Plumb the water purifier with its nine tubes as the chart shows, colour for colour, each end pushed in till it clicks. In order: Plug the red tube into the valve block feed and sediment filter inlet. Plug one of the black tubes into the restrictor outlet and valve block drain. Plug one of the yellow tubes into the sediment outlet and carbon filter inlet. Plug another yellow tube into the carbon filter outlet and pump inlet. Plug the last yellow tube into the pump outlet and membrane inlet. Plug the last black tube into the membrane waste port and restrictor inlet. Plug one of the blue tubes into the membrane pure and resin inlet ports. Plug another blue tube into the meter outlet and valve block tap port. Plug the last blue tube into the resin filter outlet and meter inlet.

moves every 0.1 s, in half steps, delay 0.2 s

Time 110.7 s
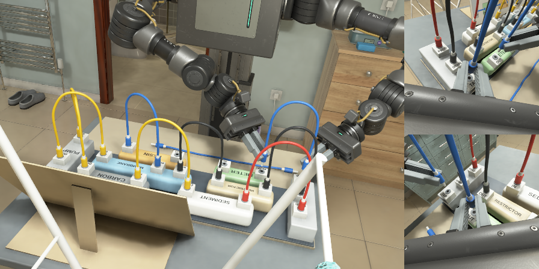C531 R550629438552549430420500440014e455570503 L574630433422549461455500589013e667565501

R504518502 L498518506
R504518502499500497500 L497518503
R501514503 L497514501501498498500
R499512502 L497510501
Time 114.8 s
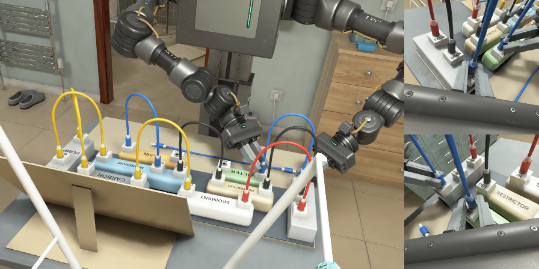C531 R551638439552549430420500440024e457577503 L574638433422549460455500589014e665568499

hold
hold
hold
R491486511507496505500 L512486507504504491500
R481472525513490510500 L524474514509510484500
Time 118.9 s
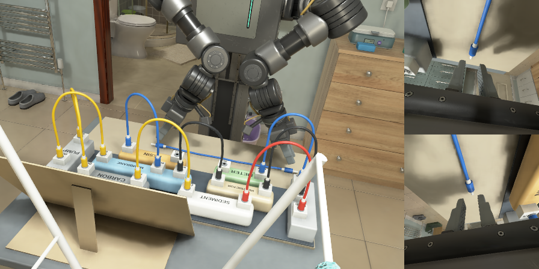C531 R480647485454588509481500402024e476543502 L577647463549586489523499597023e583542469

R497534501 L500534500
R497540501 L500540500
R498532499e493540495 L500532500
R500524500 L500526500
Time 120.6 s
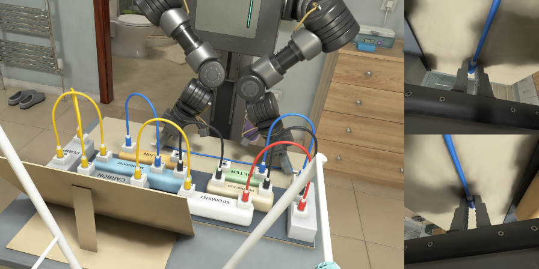C531 R480656485454588509480500402013e475552501 L577656463549586489523500597013e581550468

R514466497493514469500 L456466517505480530500
R514462497492516467500 L455464516504478532500
R514460497489516468500 L455466516504478534500
R516462498489516469500 L454464514501480535500
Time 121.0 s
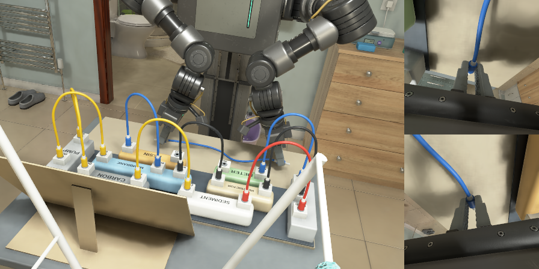C531 R482650484472596508472500404013e463546502 L569650466533594496510501600013e590544468

R516462498489514469500 L455464514500480532500
R516462498489514469500 L455464516500478532500
R513462494487516469500 L453464515499478534500e556484510
R513462494487516469500 L454466514497478533500
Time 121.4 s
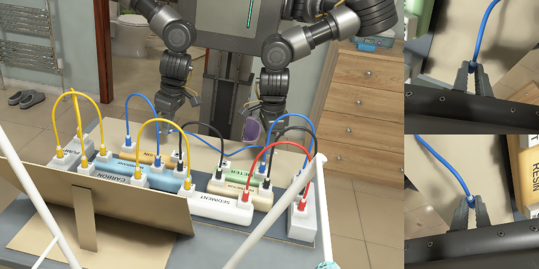C531 R485642484495600502461500408013e445540506 L560642469510600500494501600013e602540469

R515462491486516471500 L454466514495478533500
R517464485483516472500 L452466513494478532500
R517466479483514472500 L451468508492480531500
R518466471483514472500 L450472506489478532500
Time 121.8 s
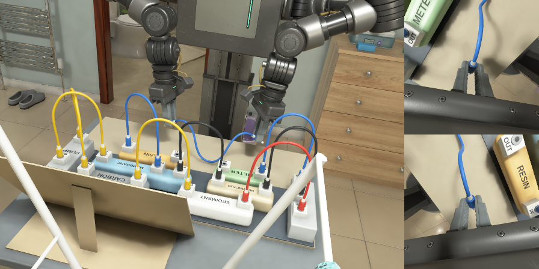C531 R488634482516598491450500413013e429538512 L549635472486599496477500597013e613538471

R517466464483516474500 L449474503490478530500
R518468456482518475500 L444474501490478530500
R518470449482518475500 L443474496488478530500
R516472444479518477500e476522512 L445478493486480529500
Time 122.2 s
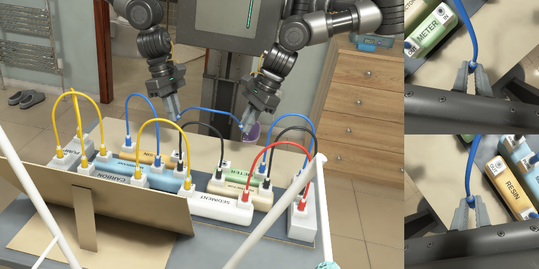C531 R492626475533591475440500420013e418541518 L538629473465593485462500592013e618539471

R512474444477518476500e475524514 L445482486484486530500
R507482447476520475500 L448486479484492530500
R501490451475520477500 L456492471484498528500e522546500
R496502455474520479500 L467498454484500528500e545566507
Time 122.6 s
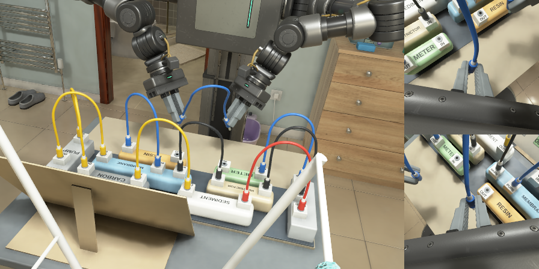C531 R495621463544579457430500429013e413545520 L526624470449581471450500587013e616543470

R494514461472518478500 L482506439482502529500e569592517
R495532470472512478500 L506518421481500531500e590608532
R495544481473506481500 L526524409481498531500e590604543
R496540488478502485500 L532522420483496526500e570578539
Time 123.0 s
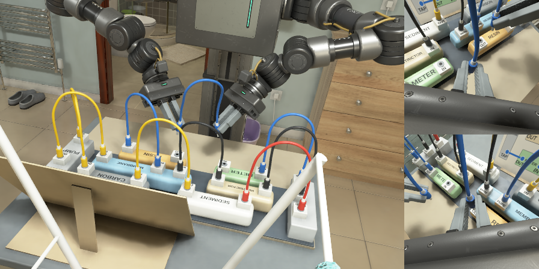C531 R494622454548561437421500439013e407558524 L520625460434565462450500587013e624557471

R496530494483500489500 L528516442488496519500
R496516498490500494500 L515508469494498510500
hold
hold
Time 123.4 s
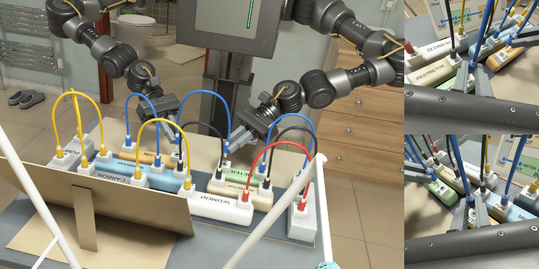C531 R494629451553547429420500440013e403575529 L526629445426549454447500585013e638573478

hold
hold
hold
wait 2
R504506502 L499506502
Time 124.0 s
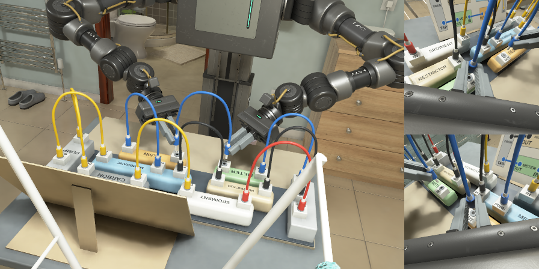C531 R493630451553546429420500440013e403577530 L526629444426549454447500585013e639574479

R507512503501500498500 L497514503
R507516503 L497520503
R506516502 L497520503
R504516502500498500500 L498516504
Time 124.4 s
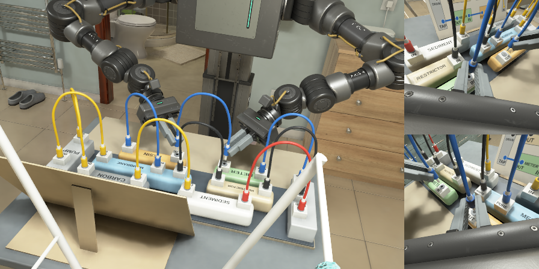C531 R494631452553546429420500440013e404578530 L526631445426549454447500585013e639576479

R502512501 L499512502
R499508502 L500510500
R499508502 L500508500
R500508500 L500508500
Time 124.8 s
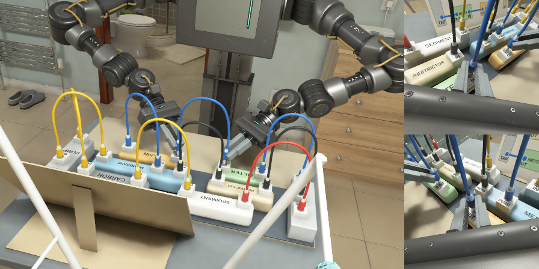C531 R495634452554546429420500440013e404580530 L525634445426549454447500585013e638578479

L500508500501500498500
R502508501
hold
hold
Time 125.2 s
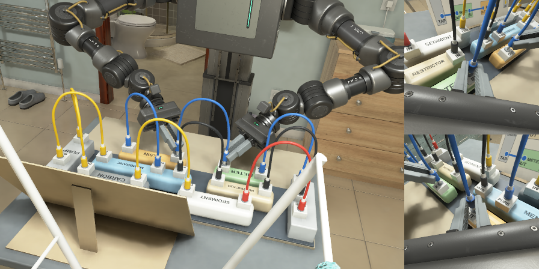C531 R495635452554545429420500440013e404581530 L525635445426549454447500585013e638579480

hold
R502508501 L500514500
R502512501 L500524500
R502514501 L500530500502500496500
R502518501 L498528499
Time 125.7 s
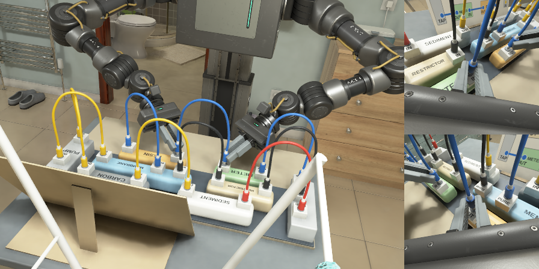C531 R495635452554545429420500440013e404582530 L525636445426548454447500585013e638579480

R502522501504500502500 L498530499504502495500
R503522499 L498532499
R503524499506498502500 L500526500
R503526499 L500526500504500495500
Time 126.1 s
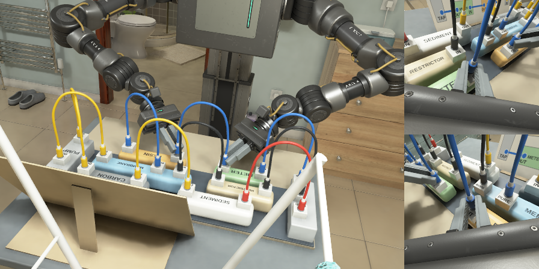C531 R495637452553545428420500441013e405583530 L525638445426548454447500585013e637581480

R503530499
R503532499507500503500 L500522500
R502528501 L500518500
L500512500503502497500
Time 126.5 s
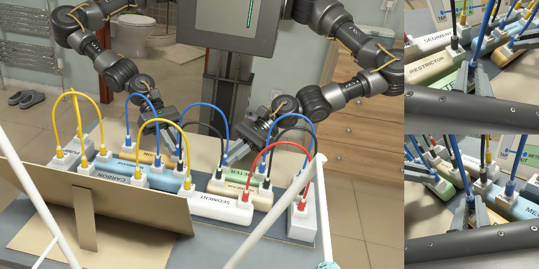C531 R495638452553545428420500440013e405584530 L525638445426548453447501585013e637582480

R502524501 L500508500
R502522501506498502500 L500504500
R502516501
R502510501504498502500
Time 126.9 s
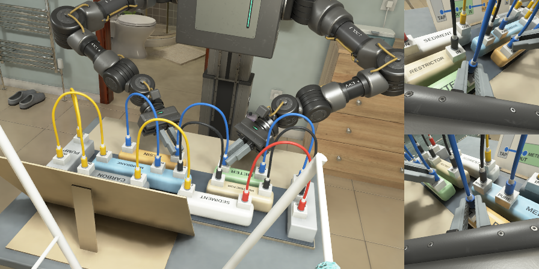C531 R495638452553545428420500441013e405584530 L525638445426549454447500585013e637581480

R502506501 L500504500500500500500
R502504501
hold
hold
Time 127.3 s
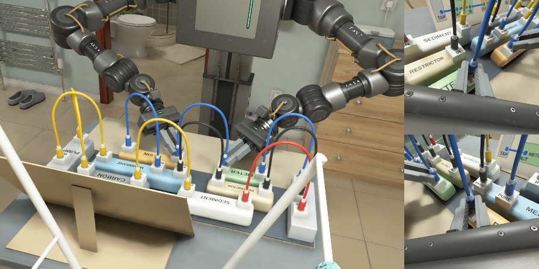C531 R495638452553546429420500440013e405584530 L525638445426549454447500585013e637581480

R502500501500500500500 L500500500
R504498502501500498510 L500498500500500500510
hold
hold
hold
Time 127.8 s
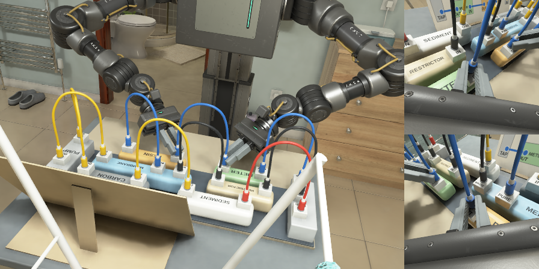C531 R495638452553546429420500440013e405584530 L525638445426549454447500585017e637581480

hold
L500500500
hold
hold
R487482516503498503500 L517482511502504496500
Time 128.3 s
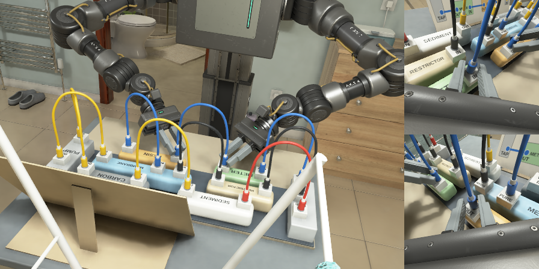C531 R495638452554546429420501440023e405583530 L525638445426549454447500585023e637581480

R473464534508494507500 L536464523506506491500e533444505
R459454553514492512500e460418518 L555452535509512484500e543422511
R454456566521488517500 L566452544512518477500
R453462567525486523500 L568460545515520474500
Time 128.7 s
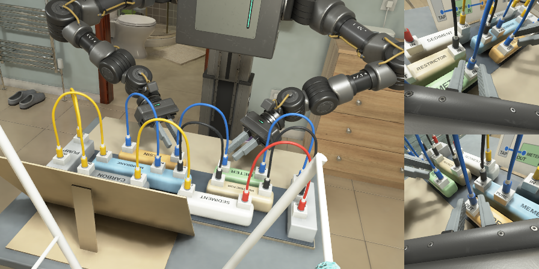C531 R492633456554551433422501438023e402579532 L530633448427553458450500587023e641576481

R458472567526484526500 L564472543516520470500
R467484566526484526500 L555486544514522467500
R479494563524486525500 L547496545513522468500
R492500551520488521500 L530504538511516474500
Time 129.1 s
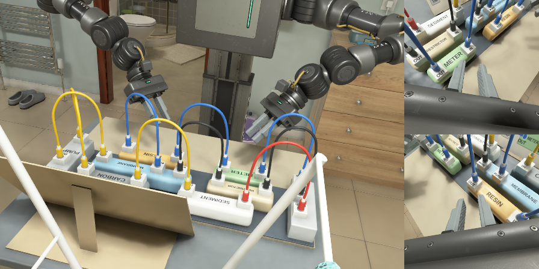C531 R482626471550569448428499430023e395559536 L544625457434570474463500593023e649560484

R500504537515490517500 L517506528508512481500
R503504520509494510500 L507506516505508489500
L502504505
R501502503502500501500
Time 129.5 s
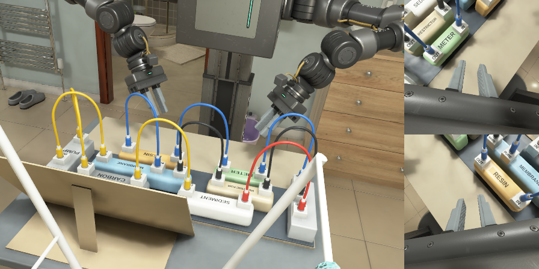C531 R481626480543581461434499425023e397549534 L550626464444581485474500596023e648552484

R500500500
hold
hold
hold
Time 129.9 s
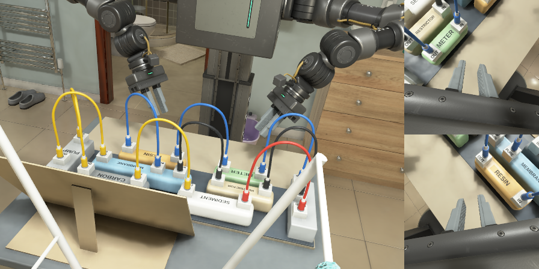C531 R481626481543582462434499425023e398548533 L550626465444582486475500597023e648551483

hold
hold
hold
hold
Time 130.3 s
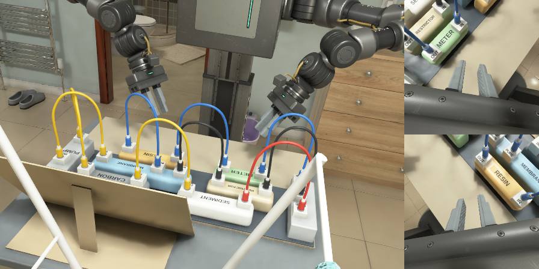C531 R481626481543582462434499425023e398548533 L550626465444582486475500597023e648551483

hold
hold
hold
hold
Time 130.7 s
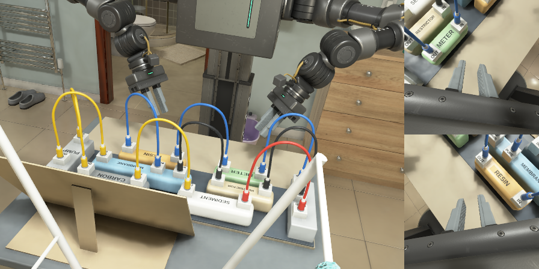C531 R481626481543582462434499425023e398548533 L550626465444582486475500597023e648551483

done
